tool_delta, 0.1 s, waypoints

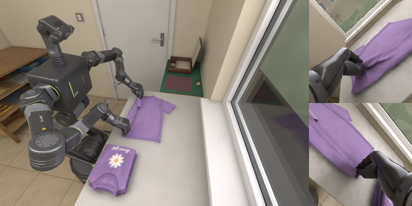R -180 711 544, 2 100 0, 100 -2 6, 0, tips 15 40 126, 22 53 126, 4 50 125, -13 47 122, -28 49 110. L -111 697 854, 33 93 -17, -83 37 42, 0, tips 16 -45 124, 23 -56 127, 3 -51 127, -13 -47 122, -28 -48 109. Base. Camera 749, 1 66 75, 100 -1 0

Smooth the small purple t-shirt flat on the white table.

R499502503499499502500t507548470i497471486m501488493r500501500l500500500 L500500506504500500501t506459473i496530485m503518490r500500500l500500500 B500500500
